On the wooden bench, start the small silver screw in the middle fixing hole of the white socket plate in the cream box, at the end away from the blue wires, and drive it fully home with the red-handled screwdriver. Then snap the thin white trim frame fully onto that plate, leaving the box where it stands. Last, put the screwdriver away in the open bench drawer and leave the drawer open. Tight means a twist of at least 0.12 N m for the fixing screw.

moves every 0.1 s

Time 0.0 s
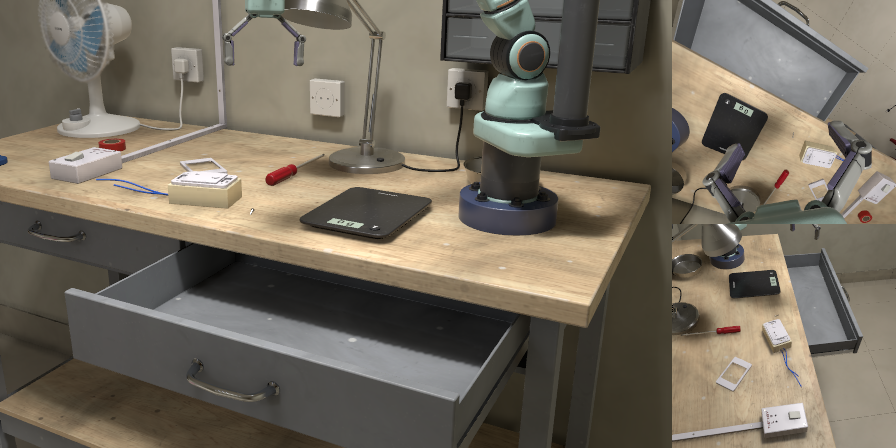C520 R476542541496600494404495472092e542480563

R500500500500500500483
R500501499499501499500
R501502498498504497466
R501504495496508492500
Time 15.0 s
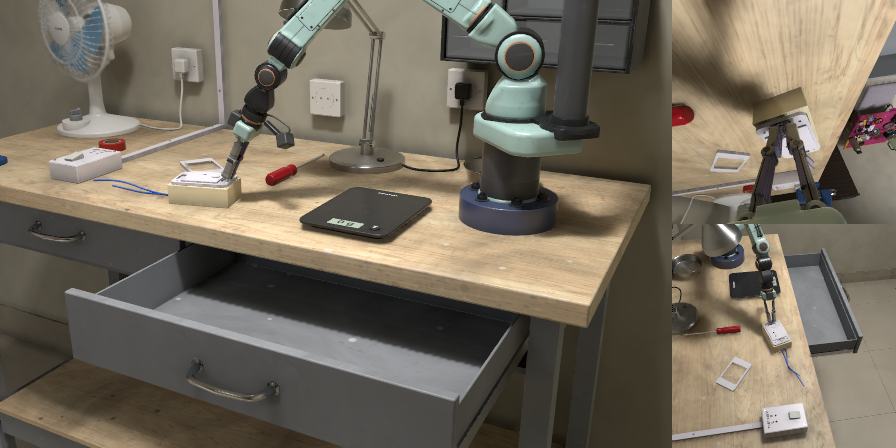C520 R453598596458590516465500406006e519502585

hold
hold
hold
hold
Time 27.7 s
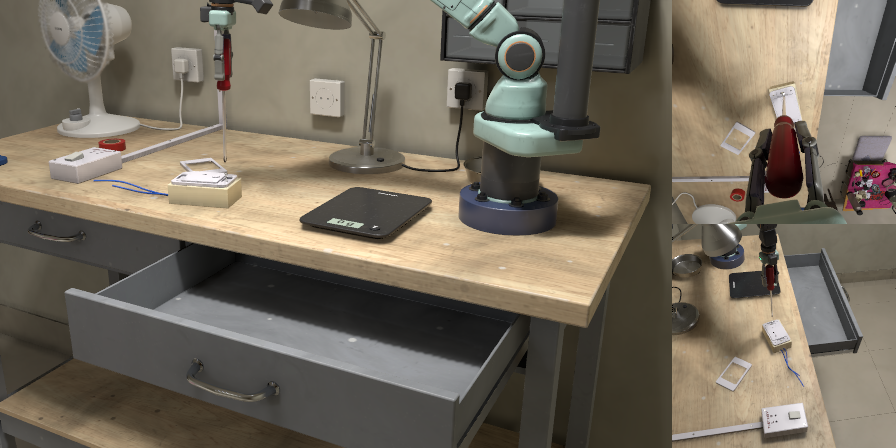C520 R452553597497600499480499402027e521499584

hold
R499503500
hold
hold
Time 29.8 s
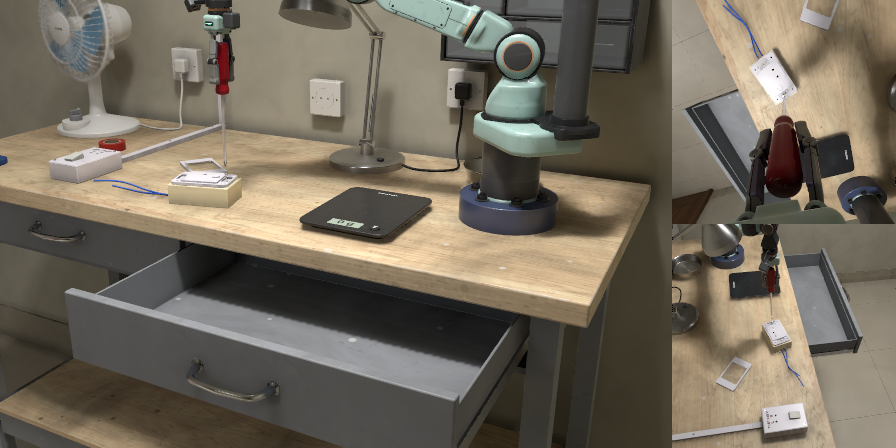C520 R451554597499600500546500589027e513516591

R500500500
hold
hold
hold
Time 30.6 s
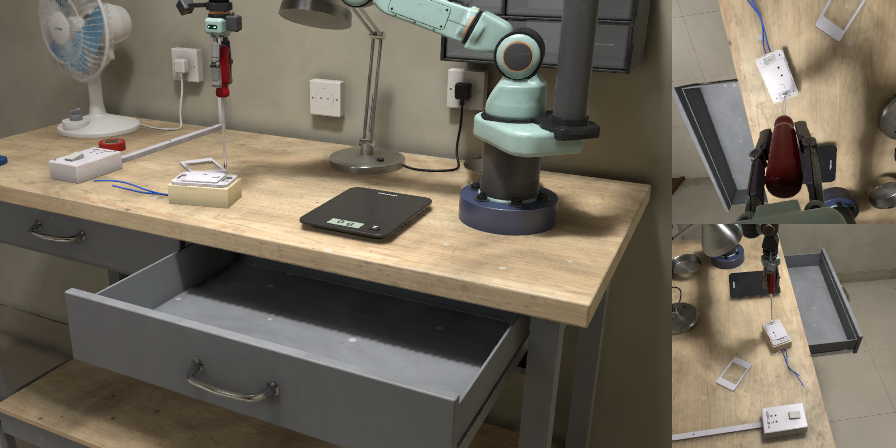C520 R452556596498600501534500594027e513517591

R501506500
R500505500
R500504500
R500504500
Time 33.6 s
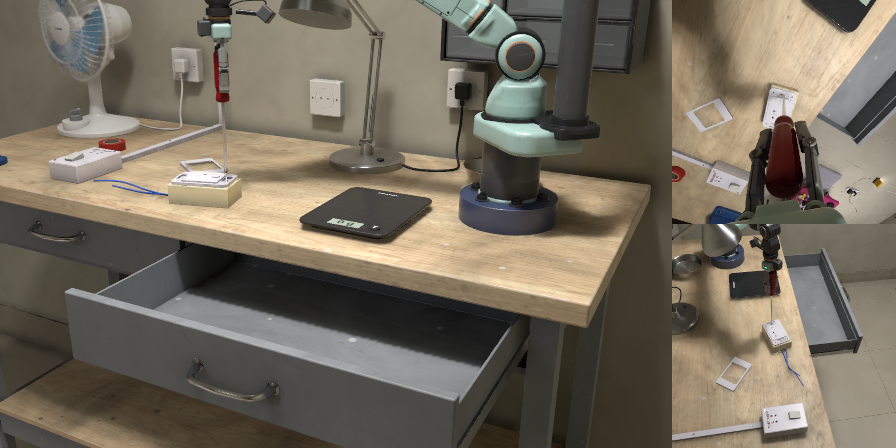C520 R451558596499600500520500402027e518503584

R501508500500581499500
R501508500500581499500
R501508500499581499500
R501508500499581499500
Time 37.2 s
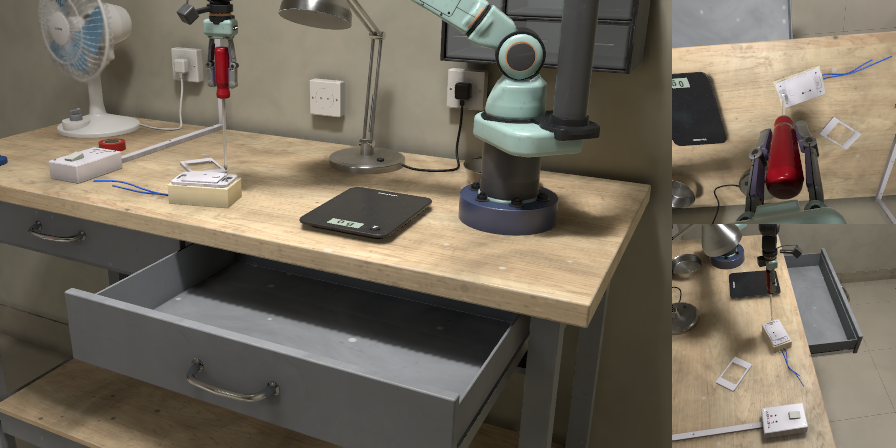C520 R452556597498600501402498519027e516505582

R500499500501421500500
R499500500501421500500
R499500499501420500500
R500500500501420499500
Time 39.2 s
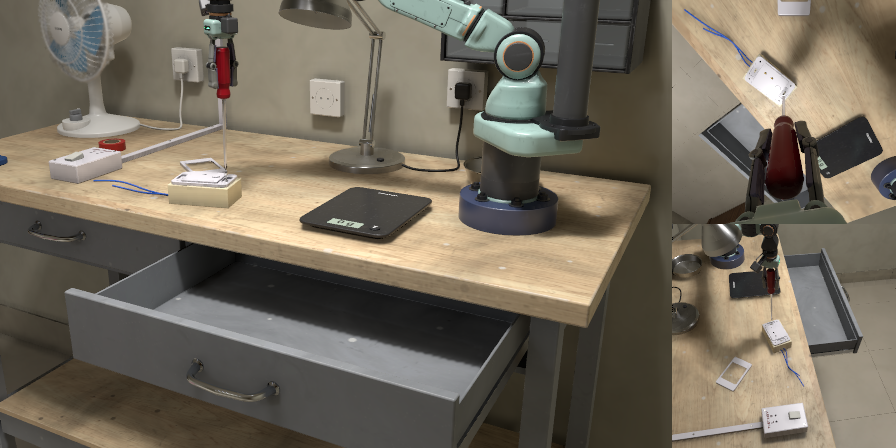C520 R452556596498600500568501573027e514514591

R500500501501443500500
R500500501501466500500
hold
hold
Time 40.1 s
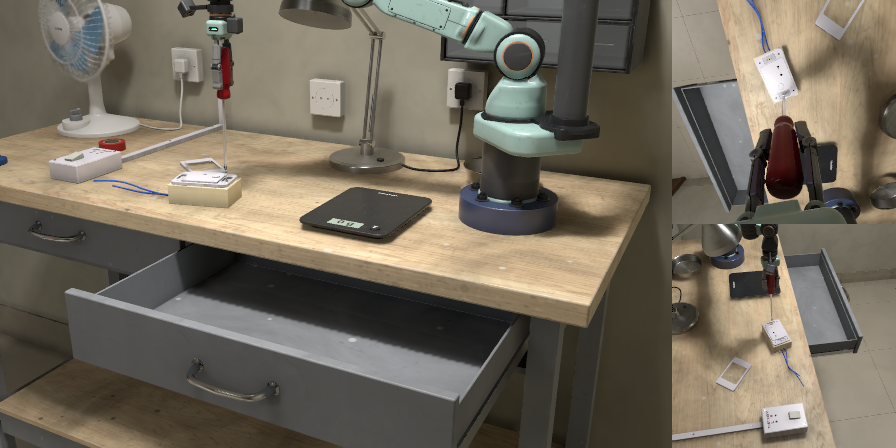C520 R452556596498600501534500594027e513517592

R500505500
R500505500
R500505500
R500506500500499499500
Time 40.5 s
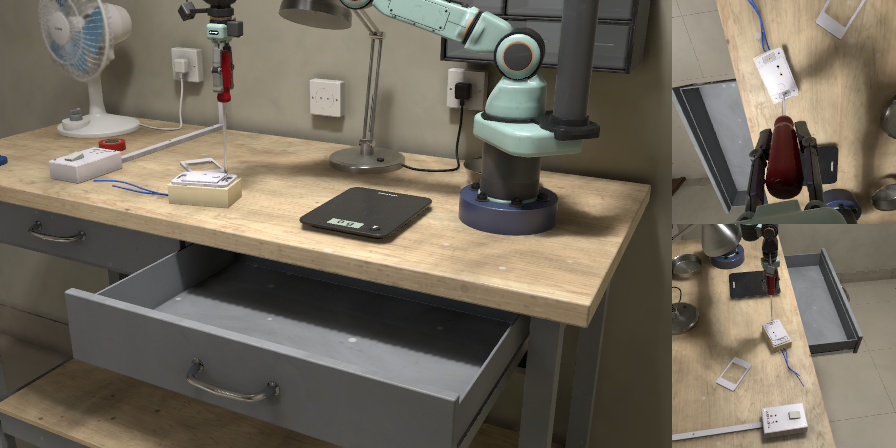C520 R452558596498600500534500594027e513518592

R500508500500503499500e497508501
R499508500499523498500
R499508500499546499500
R499509500499565499500
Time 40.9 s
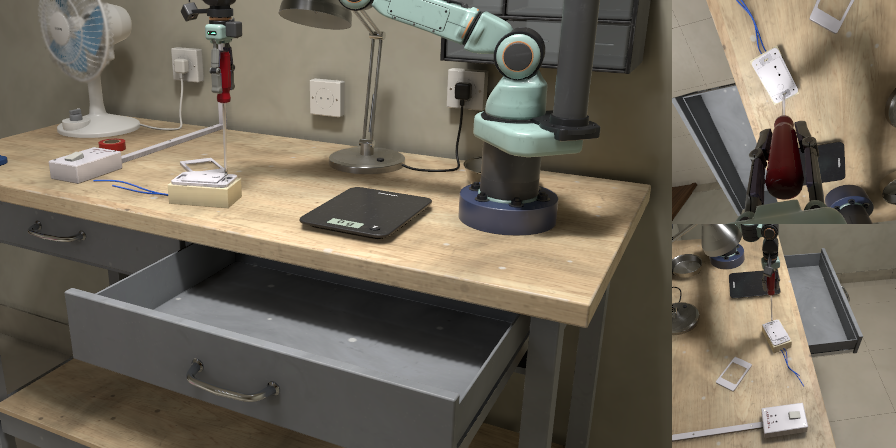C520 R452558596499600500549500587027e512518592

R500509500499575499500
R500509500499579499500
R500509500499580499500
R500509501499581499500
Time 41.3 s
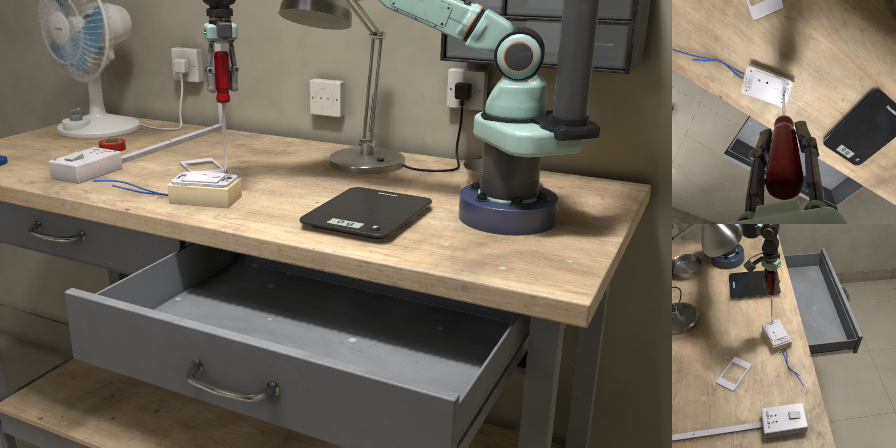C520 R452558596499600500596501528027e514512590

R500508501500581499500
R500508501500581499500
R501508501499581499500
R501508501499581499500
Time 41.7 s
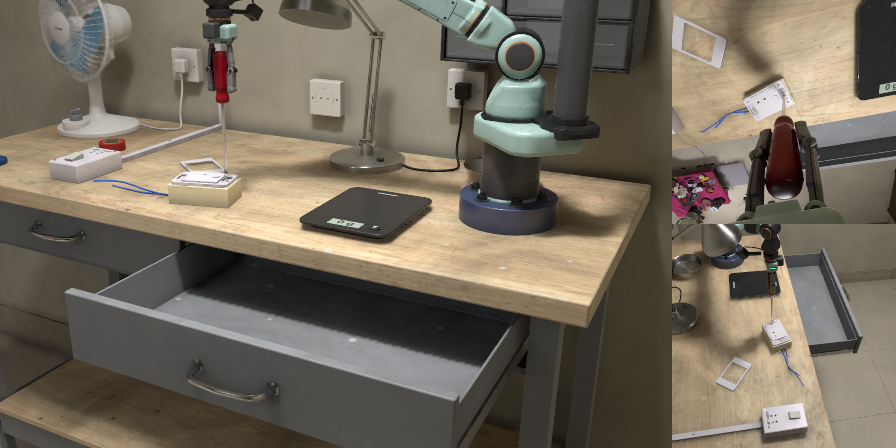C520 R451558596498600500586502449027e516506586

R501508501499581499500
R501508500499581499500
R501508500499581499500
R501508500499581499500
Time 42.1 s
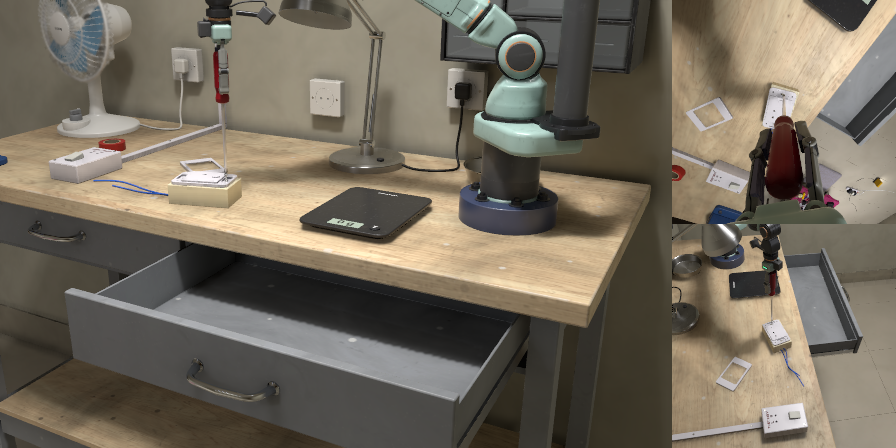C520 R451558596498600501520501402027e518503584

R501508500499581499500
R501508500499581499500
R501509500499581499500
R501509500499581499500
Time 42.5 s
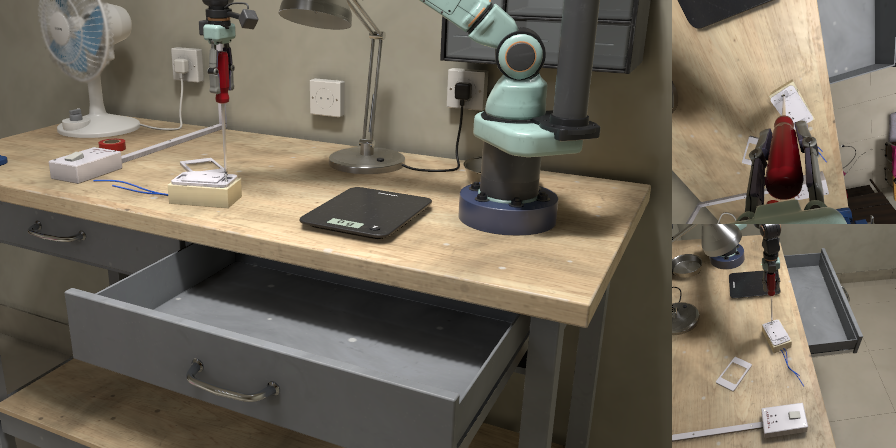C520 R451558596499600501441500419027e518502583

R501509500499581499500
R501509499499581499500
R501509499499581500500
R501509499499581500500
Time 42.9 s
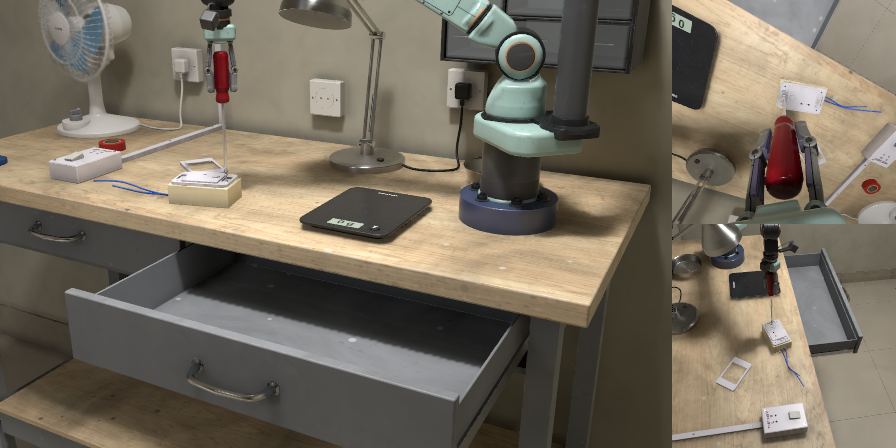C520 R451558596499600501401499488027e517504583

R501509500499581500500e494510499
R501508500499581500500
R501508500499581499500
R500509500499581499500
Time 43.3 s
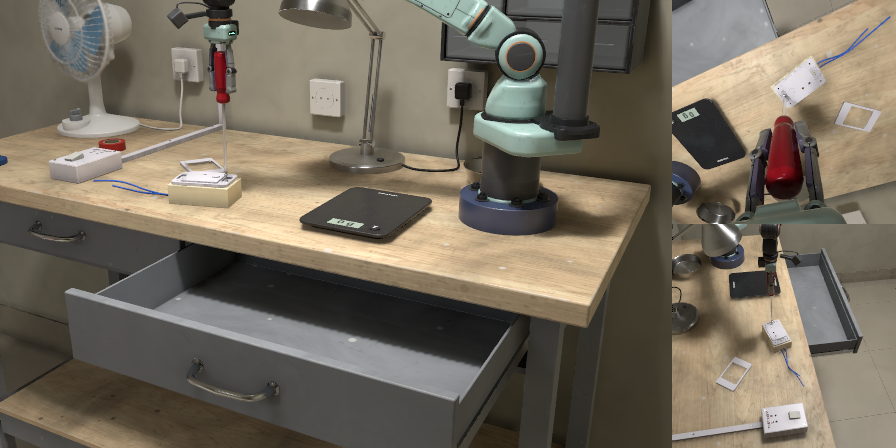C520 R452558597499600500424499565027e515507582

R500509500499581499500
R500509499500581499500
R500509499500577499500
R500508499500558500500
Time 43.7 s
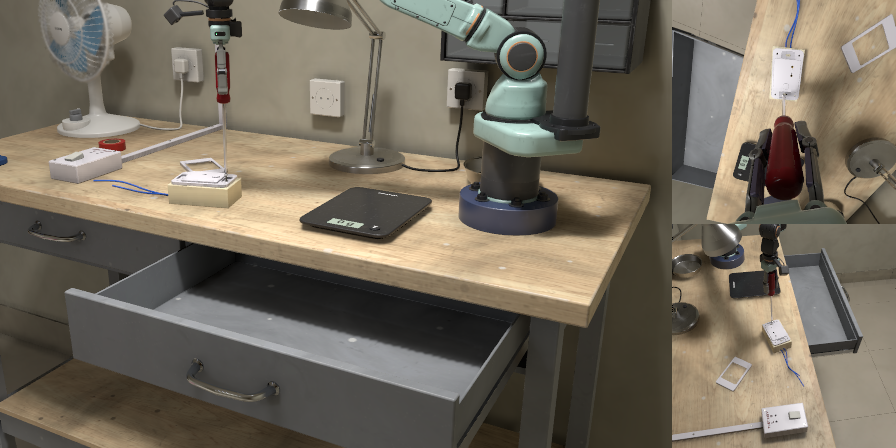C520 R452558597500600500497500600027e512513580

hold
R500508499500516500500
hold
R500508500500503499500
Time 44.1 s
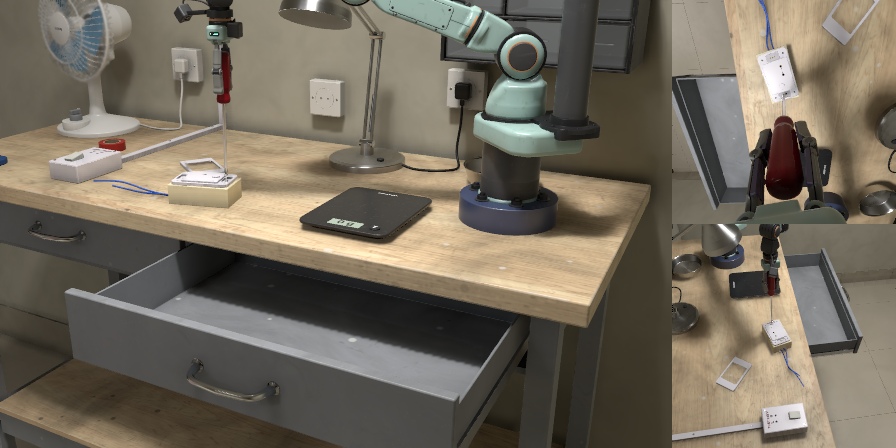C520 R452558596499600500526500597027e511515579

hold
hold
hold
R500508500500489499500
R500508500500479499500
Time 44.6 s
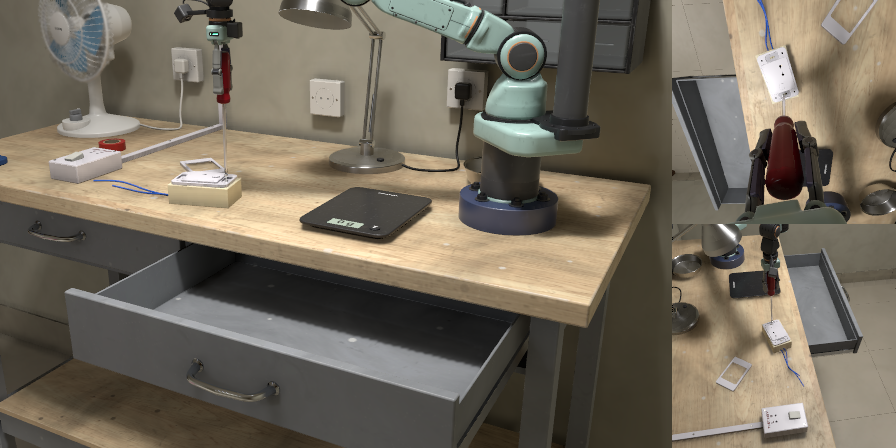C520 R452558596499600500526500597027e511515579

R501504500500478500500
R501500500500483500500
R501497500500483500500
R501494500501476500500
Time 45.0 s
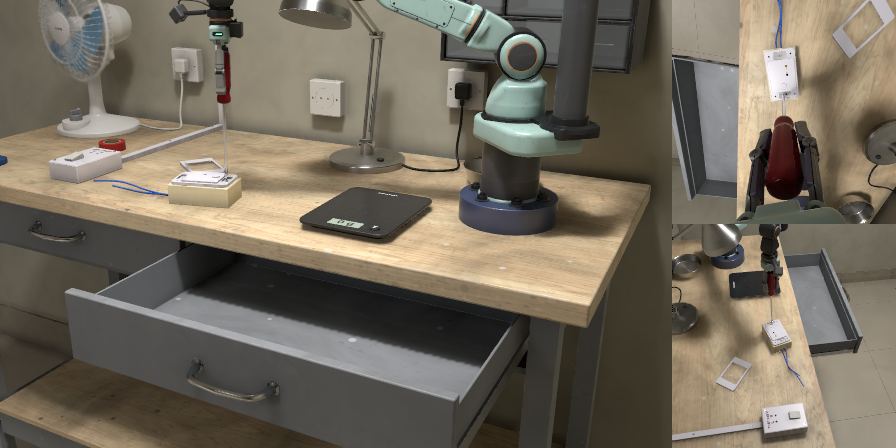C520 R452558596499600500506500600027e512513579

R501493500501458500500
R500494500501442500500
R500496500501430500500
R499498500501424500500
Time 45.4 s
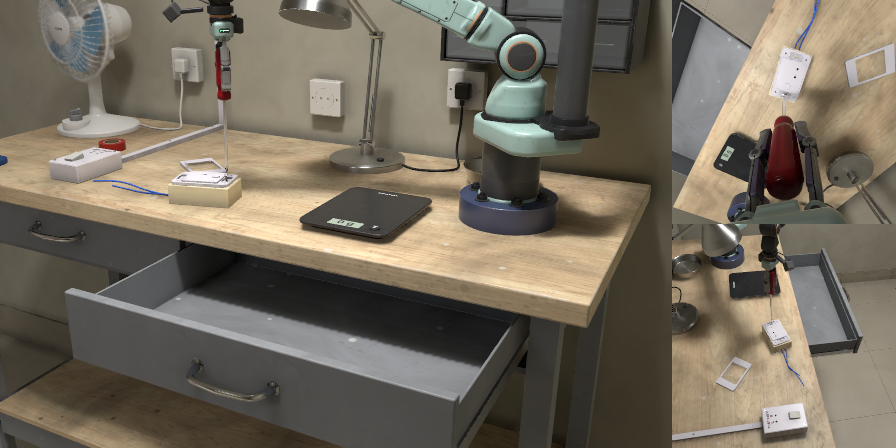C520 R452557596499600501457499590027e514508580

R499499501501421500500
R499499500501420500500
R500500500501420500500
R500500500501421500500
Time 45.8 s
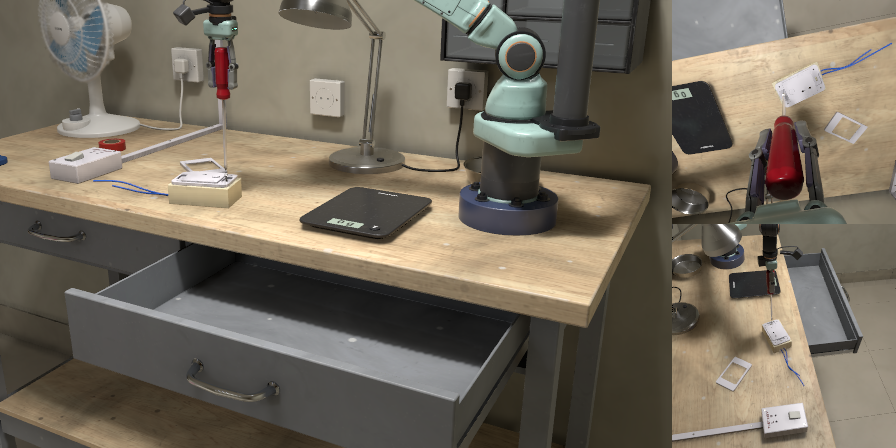C520 R452556597498600501404498529027e517504582

R500500500501421500500
R499500500501421499500
R499500500501420499500
R499499500501420499500
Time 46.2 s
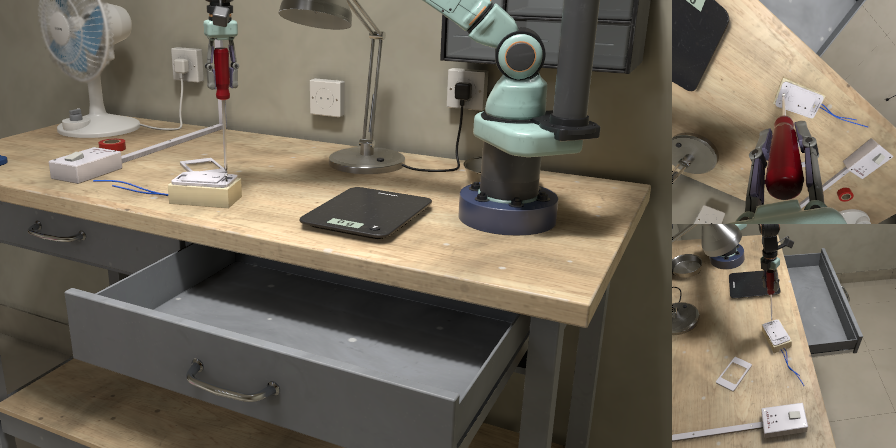C520 R452557597498600501414499449027e519502583

R500499499501420500500
R500499499501420500500
R500500499501420500500
R500500499502420500500
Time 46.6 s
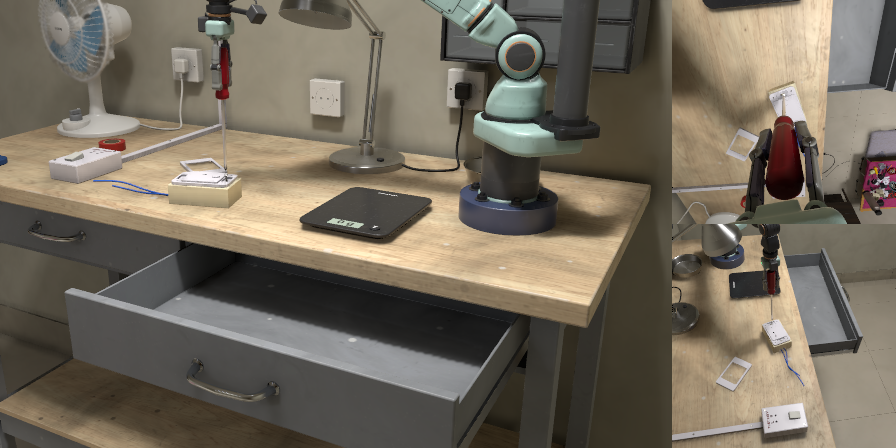C520 R451556596498600500480500402027e519502584

R500500500502420499500
R501500499502421499500
R501500499501421499500
R501500499501421500500
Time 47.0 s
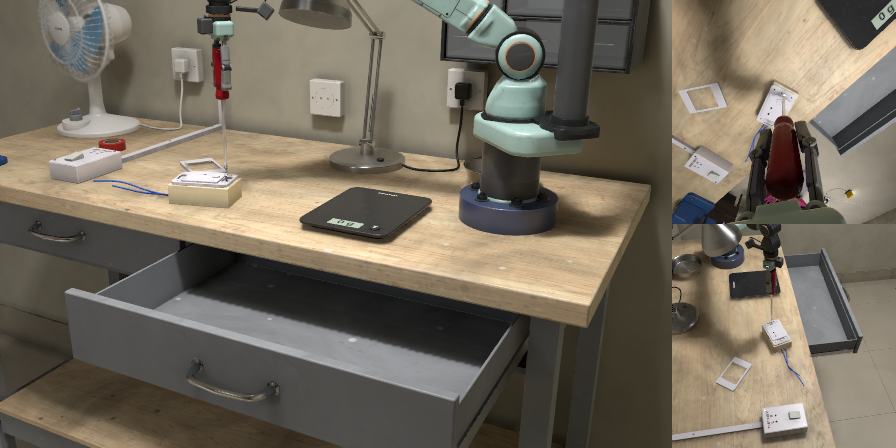C520 R451556596498600501559501419027e517504585

R501500500501420500500
R501500500501420500500
R501500500502420500500e491523513
R501500500501420500500e491525513
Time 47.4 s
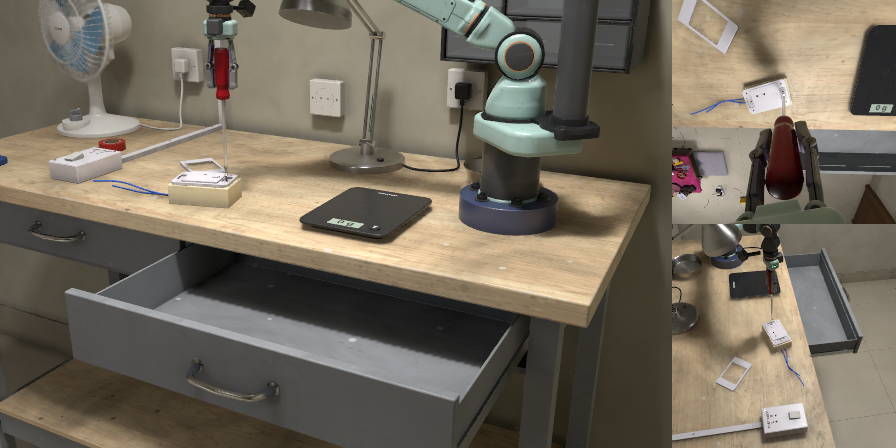C520 R452556596498600500599502489027e515509588

R501500500502420500500
R501500501501420500500
R501500501502421500500
R500500501501424500500
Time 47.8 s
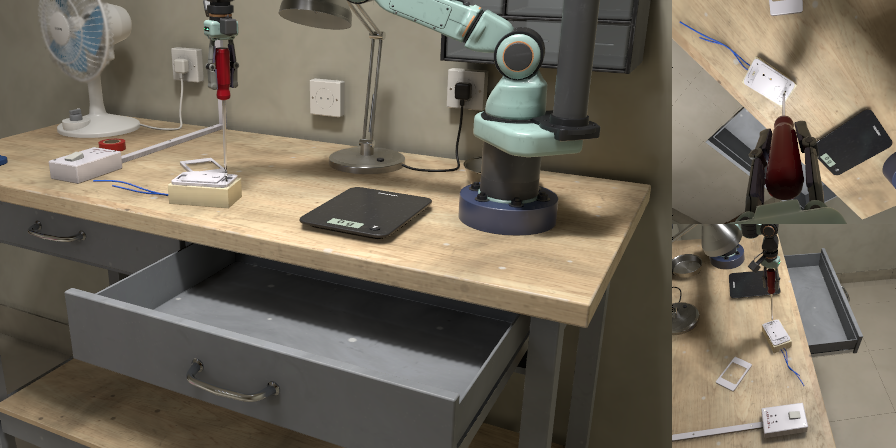C520 R452556596498600500575501566027e513516591

R500500501501443500500
hold
hold
hold
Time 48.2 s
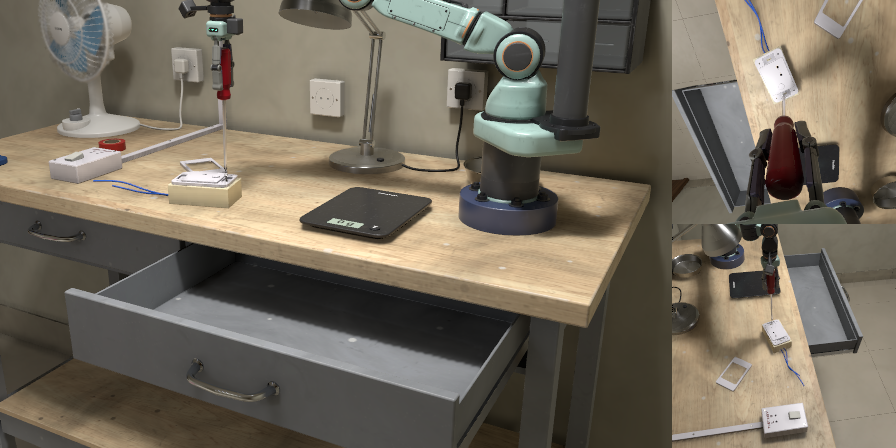C520 R452557596498600500535500594027e512518592

hold
hold
R500501499
R500502499
R500504499
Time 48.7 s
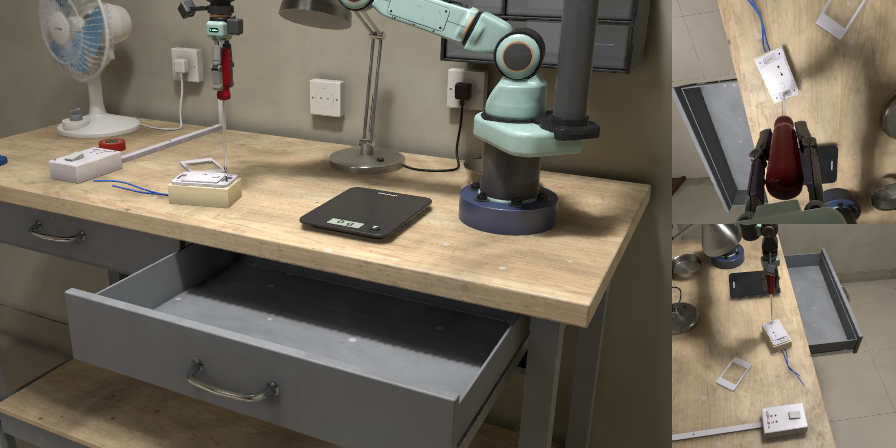C520 R452557596498600500534500594027e512518592

R500505500
R500505500
R500505500
R500507500500499499500
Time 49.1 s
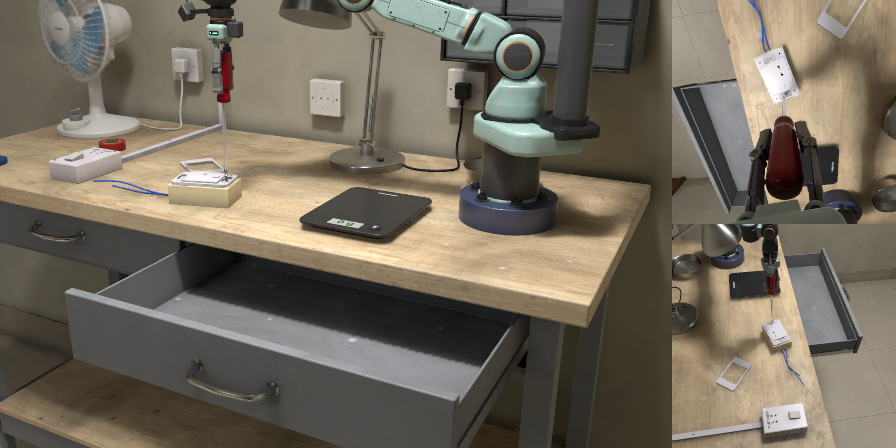C520 R452558596498600500534501594027e512519592

R500509500500503498500
R499510500500523498500
R499510500499546498500e499501499
R499510501499565498500
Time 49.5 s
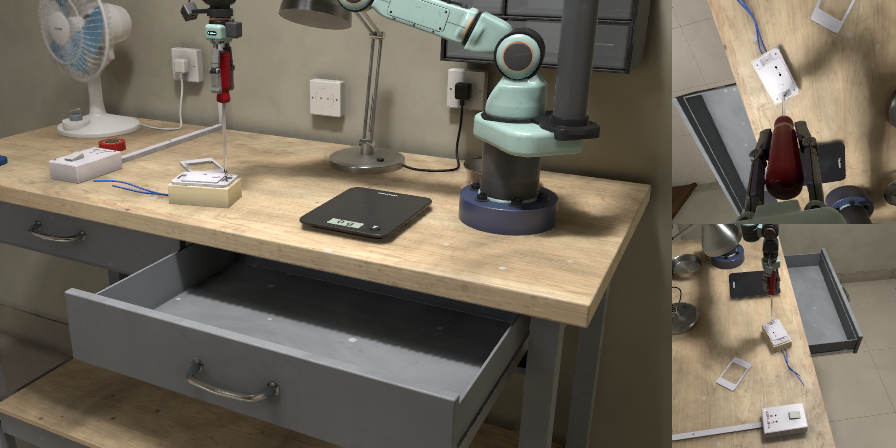C520 R452558596499600500549500587027e512518592

R500510501499575499500
R500510501500579499500
R500510501500580499500
R500510501499581499500
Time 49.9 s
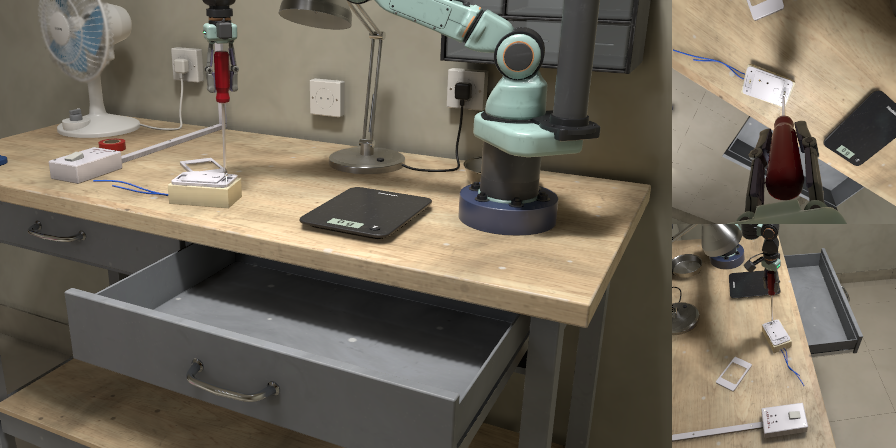C520 R452558596498600500596501529027e514514590

R500510501499581499500
R500510501499581499500
R500510501499581498500
R501510501499581498500
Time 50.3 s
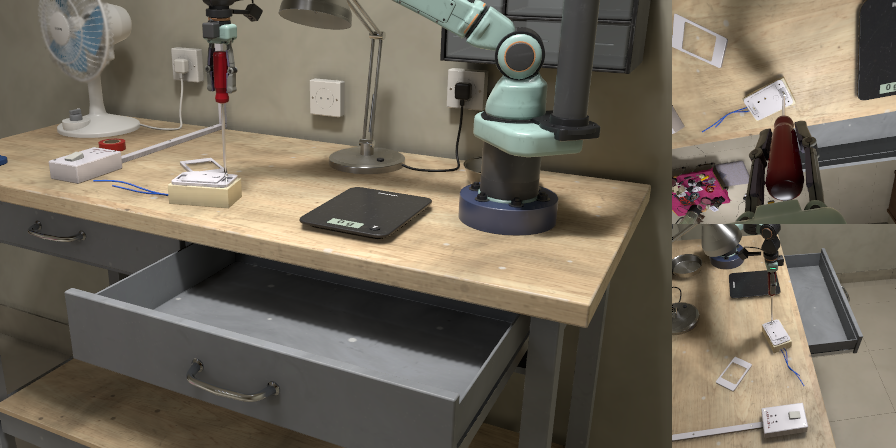C520 R451558596498600500586502449027e516508587

R501510501499581498500
R501510500499581499500
R502510500499581499500
R502510500499581499500
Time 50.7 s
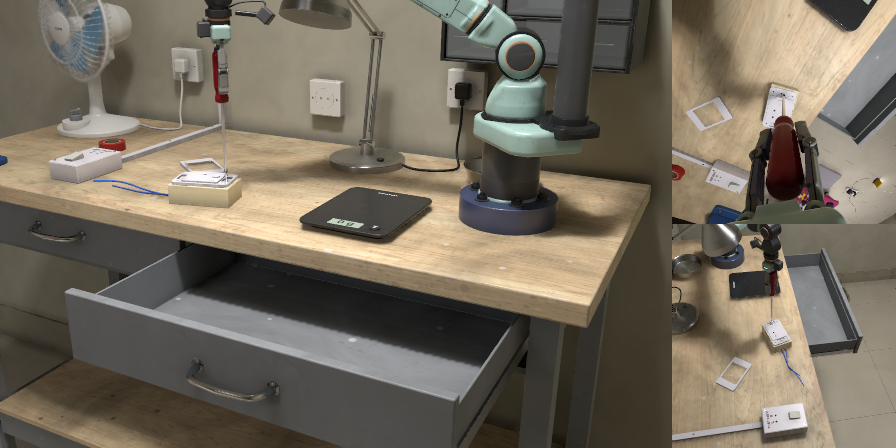C520 R451558596498600501520501402027e518504584

R502510500499581499500
R501510500499581499500
R501510500498581499500
R501510500498581499500
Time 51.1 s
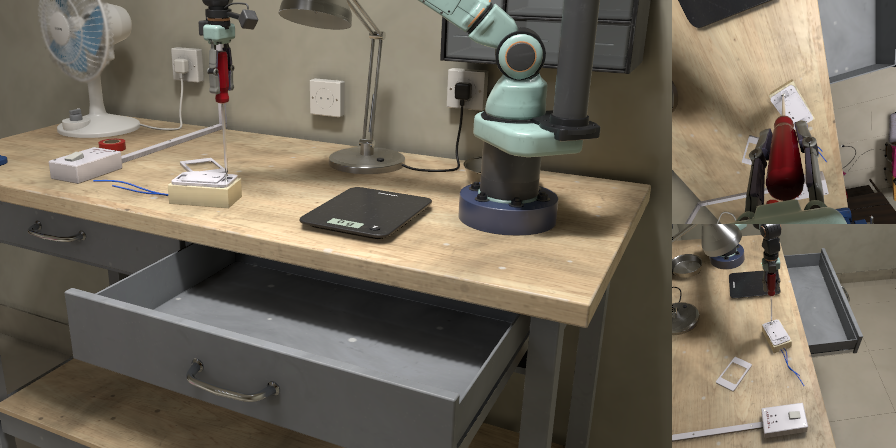C520 R451558596499600501442500419027e518502583

R501510500498581500500
R501510500499581500500
R501510499499581500500
R501510499499581500500
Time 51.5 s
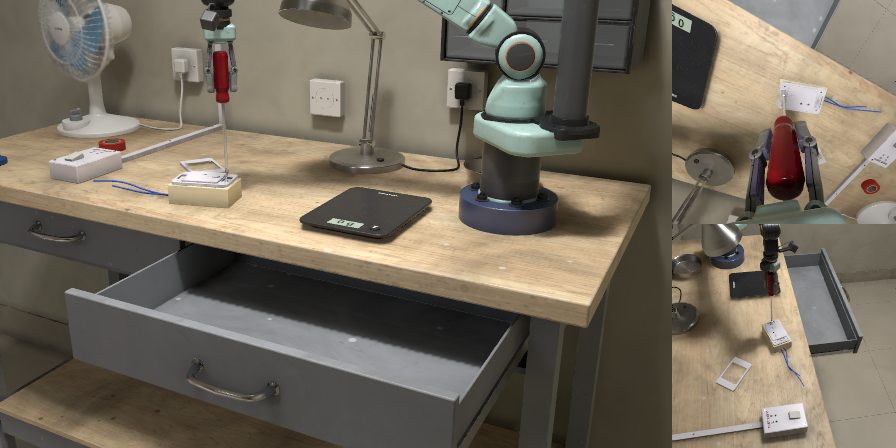C520 R451558597499600501401499488027e517503583

R501510499499581500500e494509500
R501510500499581500500e493511499
R500510500499581500500e492514498
R500510500499581499500
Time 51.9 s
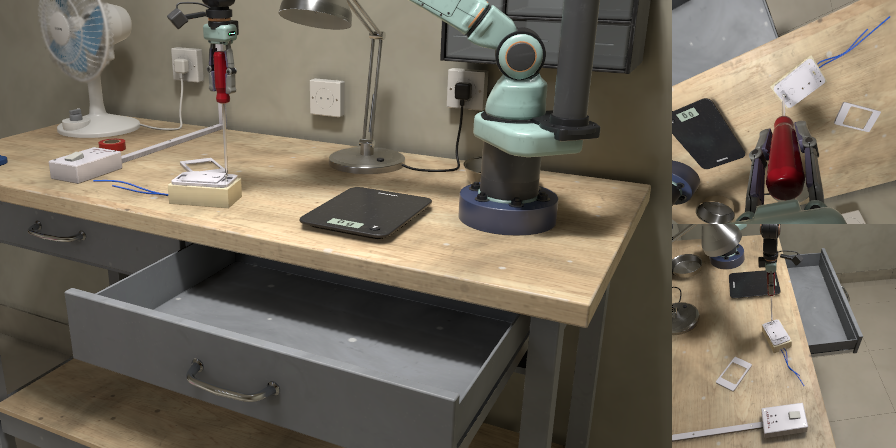C520 R451558596499600501424499565027e516506582

R500510500499581499500
R500510500499581499500
R500510499499577500500
R500510499500558500500
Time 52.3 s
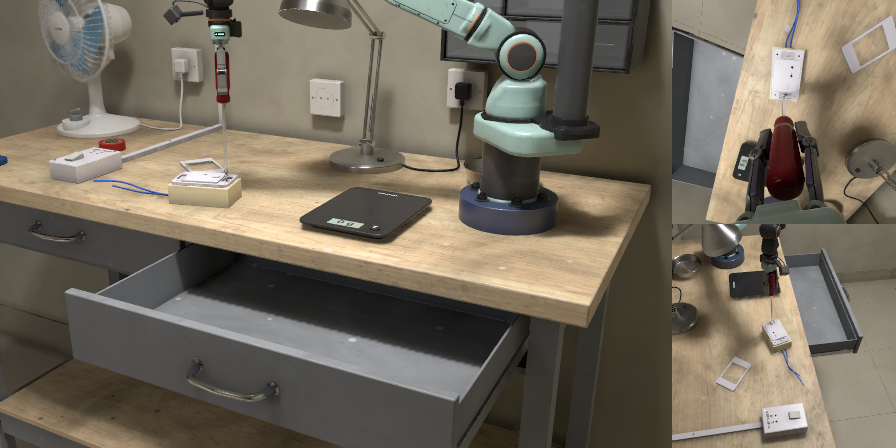C520 R452558597499600500496500600027e513512580

R500510499500536499500
hold
hold
hold
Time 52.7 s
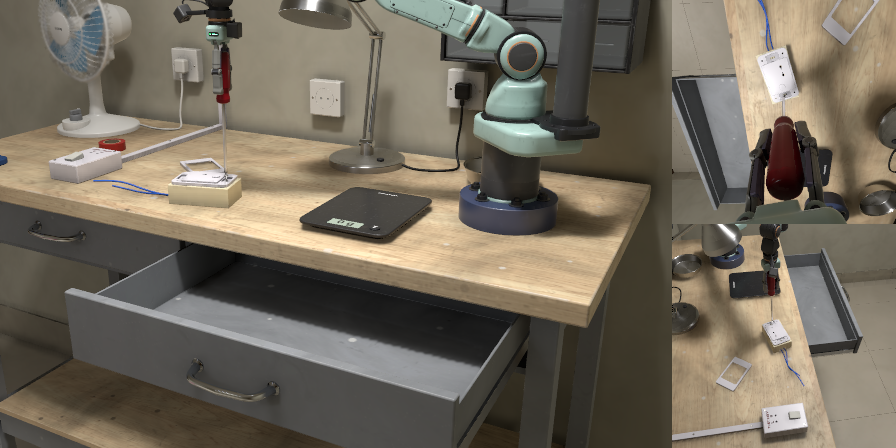C520 R451558596499600500526500596027e512514579

hold
R500510500500489499500
R500509501500479499500
R501505500500478500500
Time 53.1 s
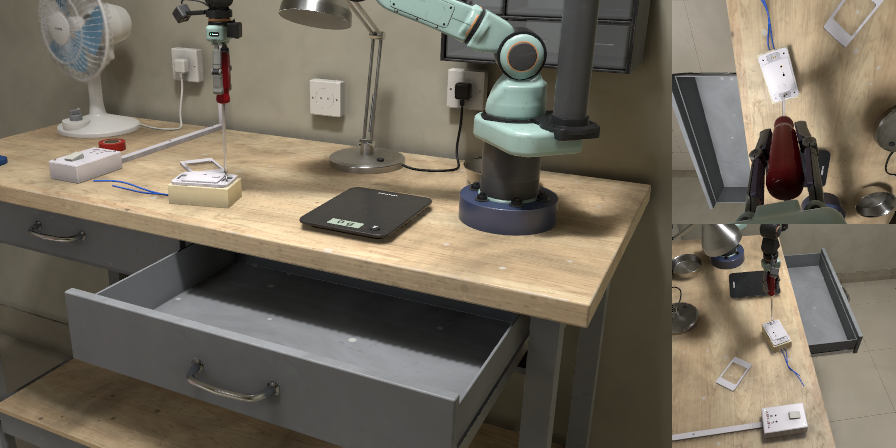C520 R451558596499600500520500598027e512513579

R502501500500483500500
R501498499501483501500
R501495499500476500500
R501494500501459500500
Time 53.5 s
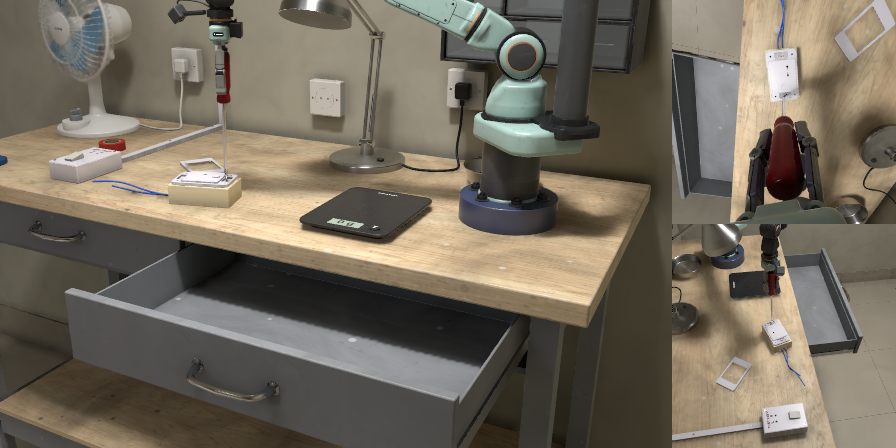C520 R452558596498600501500499600027e513511580

R501495501501443500500
R500497501501431500500
R500498500501425500500
R500499500501423500500
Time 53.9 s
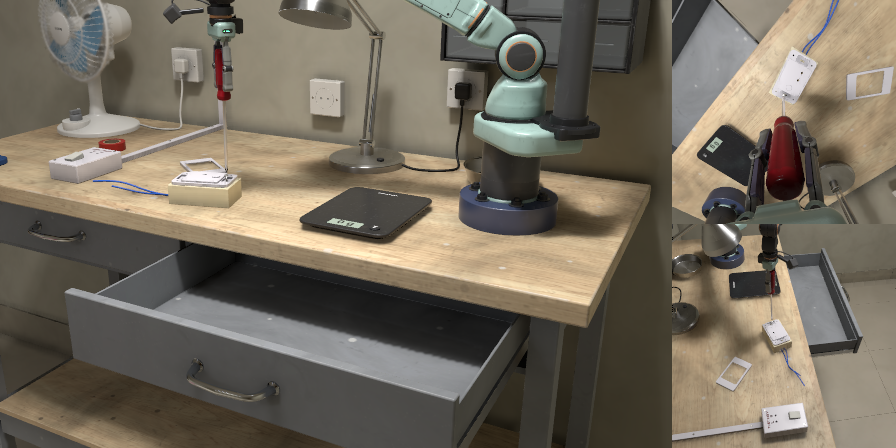C520 R452557596498600501440498580027e516506582

R500499501501422500500
R500500500501422500500
R499499500501422500500
R499500500501422499500
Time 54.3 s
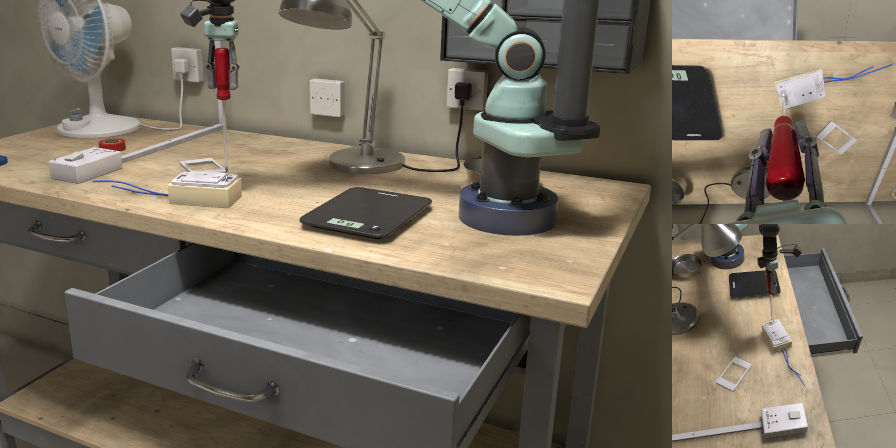C520 R452557596498600500401498512027e518502583

R500500500501422499500
R500499500501422499500
R500499500501422500500
R500499500501422500500
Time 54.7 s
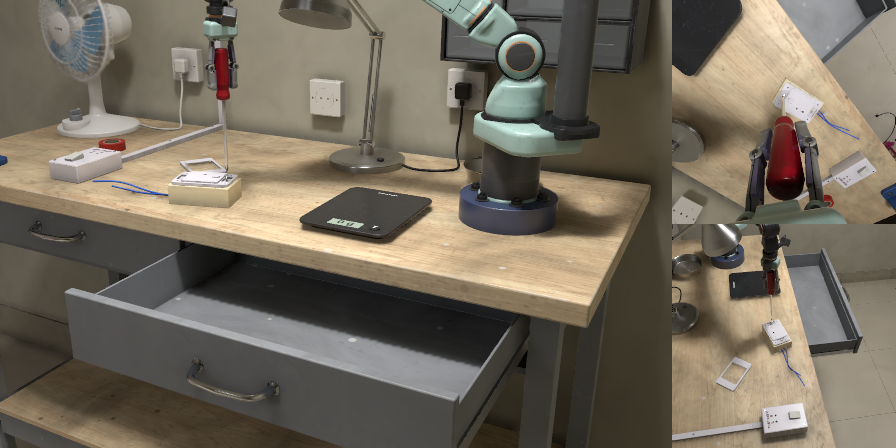C520 R452557597499600500423499436027e519502584

R500500500501422500500
R500500500502422500500
R500500499502422500500
R500500499501422500500
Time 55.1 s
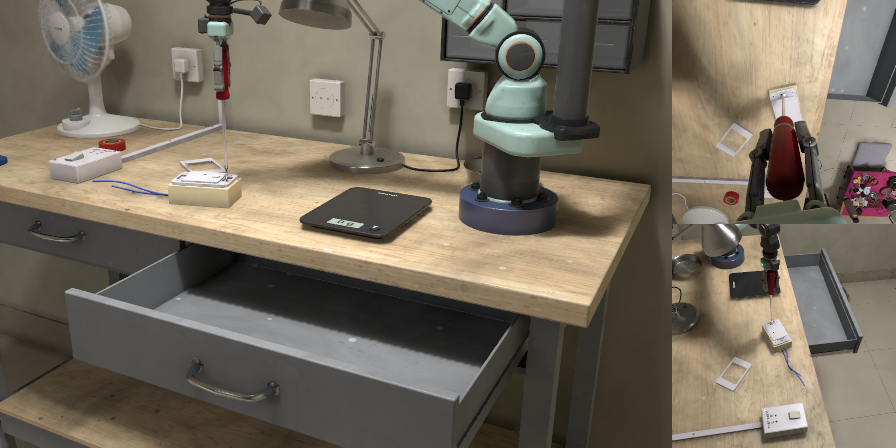C520 R452557597498600501494500400027e519502584

R500500499501422499500
R500500500501422499500e492516509
R500500500502422499500e492518510
R500500500502422500500e492519511
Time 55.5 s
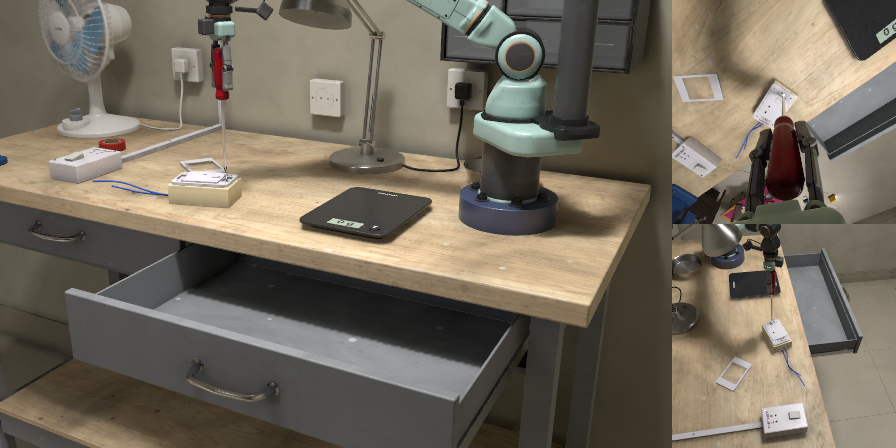C520 R451557596499600500568501427027e517506586

R501500500501422500500
R501500499501422500500
R501500500501422500500
R500500500501422500500
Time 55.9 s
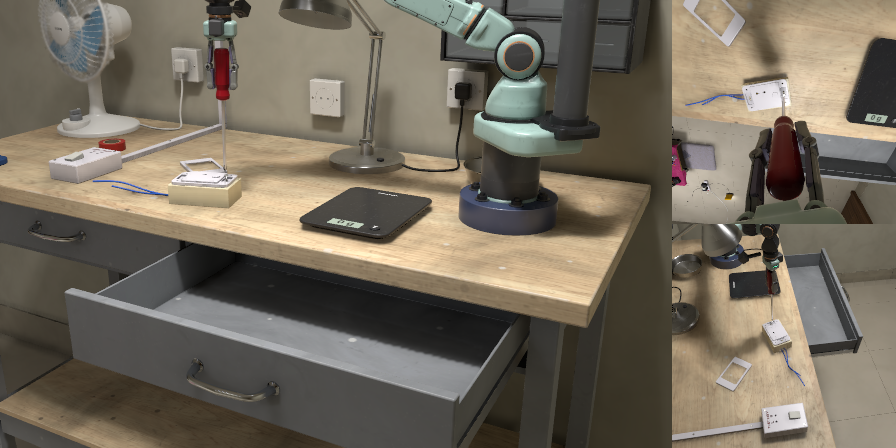C520 R452557596498600500600502500027e514512590

R500500500501422500500
R500500500501422500500
R501500500502426500500
R501499501501445500500
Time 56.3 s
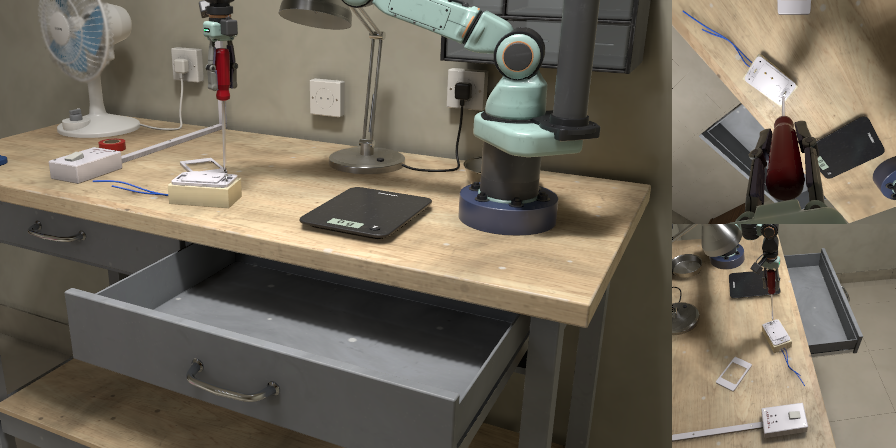C520 R452557596498600500569501572027e513517592

R501500501501467500500
hold
hold
R500500499500498500500
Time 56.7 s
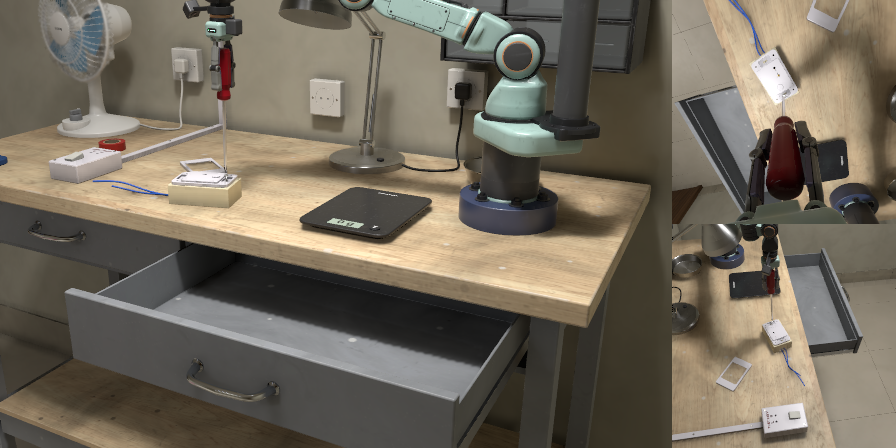C520 R452557596498600500546500589027e512518592

hold
hold
R500501500
R500502501
R500504501
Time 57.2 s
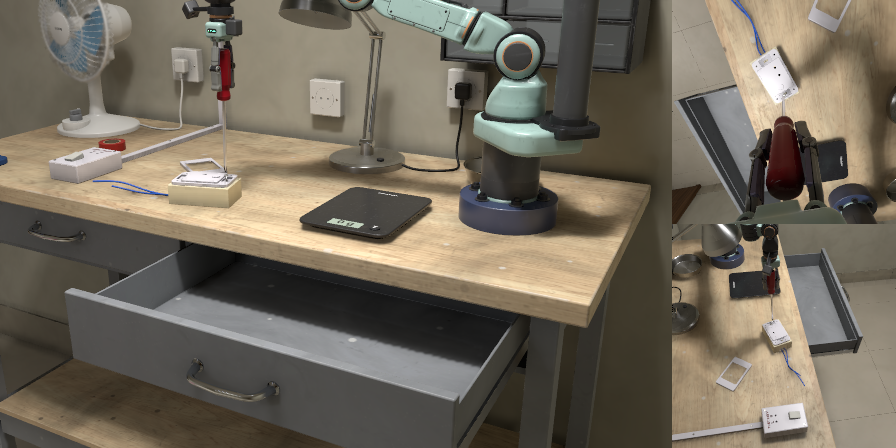C520 R452557596498600500545500589027e512519592

R500505501
R500505500
R500505500
R499507500500500499500
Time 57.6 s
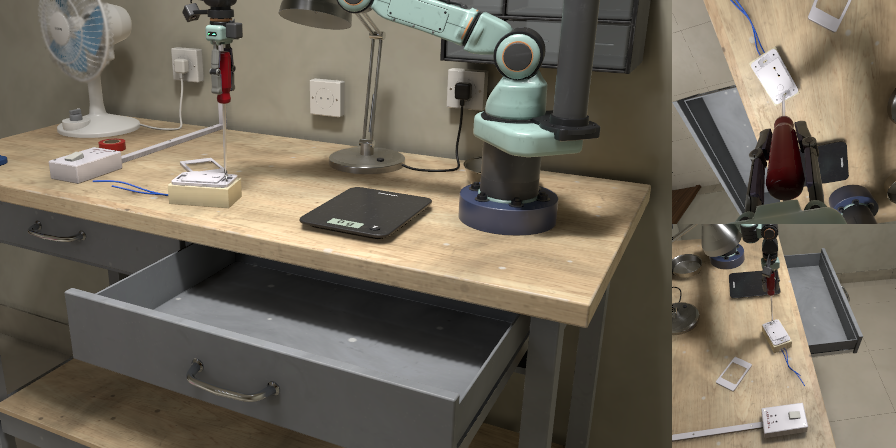C520 R452558596498600500545500589027e512519592

R499509500500504498500
R498510500499523498500e498507500
R499510500499545499500e499502499
R499510500499565499500e500498498
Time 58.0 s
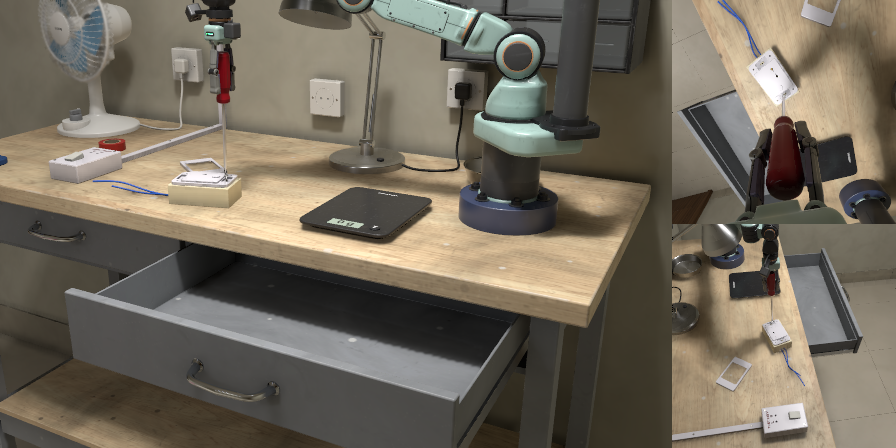C520 R452558596499600500559500581027e512519592

R499510500499575499500
R499510500499579499500
R500510500499580499500
R500510500499581499500
